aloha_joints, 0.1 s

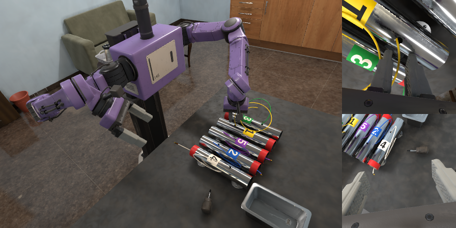R joints 100 111 109 124 93 86 -44, 411 -393 308, 58 40 -71, 57 -82 0, 94. L joints 103 7 68 75 75 104 -35, 508 14 80, -9 19 -98, -91 -42 0, 22. Torso joints 696. Base. Camera 801 -639 737, -55 52 -65, 76 64 -13
[1.798, 0.116, 1.188, 1.313, 1.314, 1.821, -0.602, 0.23, 1.743, 1.937, 1.898, 2.157, 1.622, 1.497, -0.768, 1.00, 0.696, 0.000, 0.000, 0.000]

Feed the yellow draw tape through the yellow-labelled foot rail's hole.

[1.801, 0.114, 1.190, 1.310, 1.315, 1.824, -0.604, 0.23, 1.743, 1.936, 1.897, 2.156, 1.622, 1.496, -0.768, 1.00, 0.696, 0.000, 0.000, 0.000]
